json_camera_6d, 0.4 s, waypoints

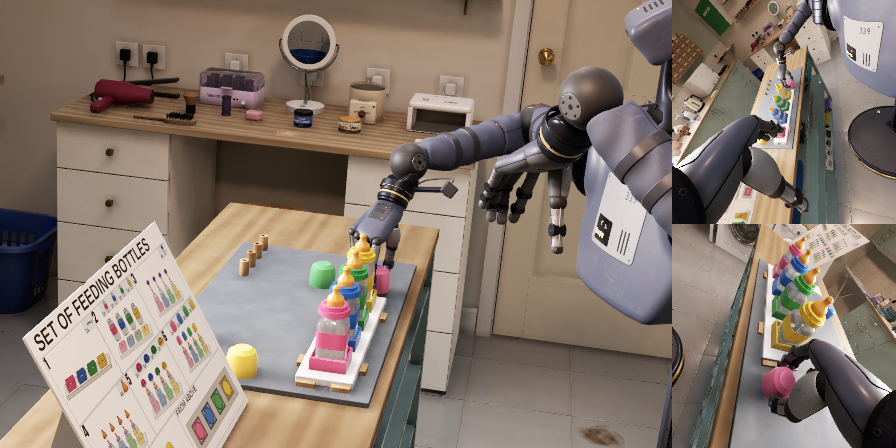R 76 96 2069, -7 95 32, -57 22 -79, 40, tips 16 19 124, 24 74 125, 7 73 125, -10 40 62, -21 39 57. L 252 6 1438, -8 95 32, 36 32 -88, 96, tips 15 12 123, 21 -106 124, 4 -106 125, -13 -107 122, -28 -104 102. Camera 784, 7 -95 -32
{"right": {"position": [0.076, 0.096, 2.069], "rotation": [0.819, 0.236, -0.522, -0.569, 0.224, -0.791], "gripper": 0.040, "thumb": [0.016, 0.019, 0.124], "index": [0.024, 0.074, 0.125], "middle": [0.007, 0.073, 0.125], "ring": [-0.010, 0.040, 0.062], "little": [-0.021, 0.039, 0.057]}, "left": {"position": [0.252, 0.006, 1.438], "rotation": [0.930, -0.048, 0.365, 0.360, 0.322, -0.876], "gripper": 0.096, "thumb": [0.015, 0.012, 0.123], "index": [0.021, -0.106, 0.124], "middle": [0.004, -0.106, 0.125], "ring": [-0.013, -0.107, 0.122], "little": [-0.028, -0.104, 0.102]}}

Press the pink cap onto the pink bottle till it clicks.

{"right": {"position": [0.083, 0.012, 2.040], "rotation": [0.820, 0.236, -0.522, -0.569, 0.224, -0.791], "gripper": 0.024, "thumb": [0.017, 0.047, 0.117], "index": [0.022, 0.058, 0.122], "middle": [0.005, 0.059, 0.121], "ring": [-0.010, 0.041, 0.057], "little": [-0.021, 0.040, 0.053]}, "left": {"position": [0.253, 0.007, 1.437], "rotation": [0.930, -0.048, 0.365, 0.360, 0.322, -0.875], "gripper": 0.096, "thumb": [0.015, 0.012, 0.123], "index": [0.021, -0.106, 0.124], "middle": [0.004, -0.106, 0.125], "ring": [-0.013, -0.107, 0.122], "little": [-0.028, -0.104, 0.102]}}
